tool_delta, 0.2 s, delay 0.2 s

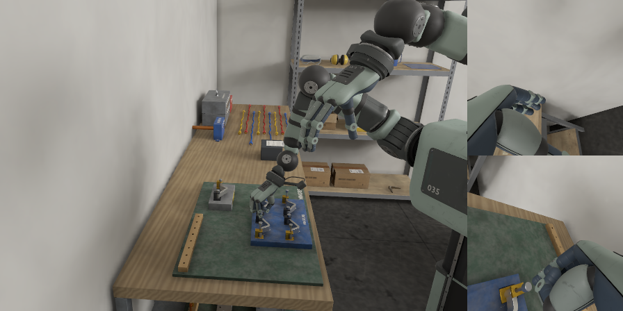R 99 644 1062, -4 100 -5, -86 -6 -50, 0, tips 19 38 68, 14 41 105, 5 37 63, -8 34 56. L 156 198 570, 0 100 0, 90 0 43, 81, tips 13 10 103, 18 -89 104, 3 -89 105, -11 -90 102. Base. Camera 1613, 1 38 93, 100 -2 0

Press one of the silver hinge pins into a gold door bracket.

R499498502476506500500t500499500i500498500m500500500r500499500 L501501500500500500500 B500500500
